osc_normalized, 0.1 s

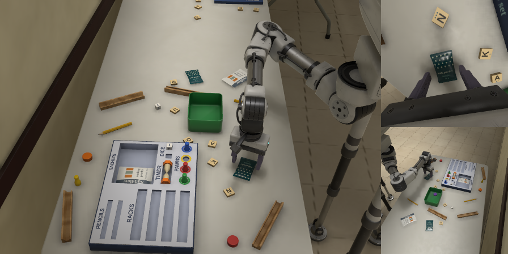R 544 91 36, 0 0 -100, 94 -35 0, 68. Base. Camera 692 1018 1056, 2 -73 -69, -100 -4 1

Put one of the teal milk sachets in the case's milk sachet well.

[0.000, 0.000, -0.037, 0.000, 0.000, 0.000, -0.08, 0.000, 0.000, 0.000]
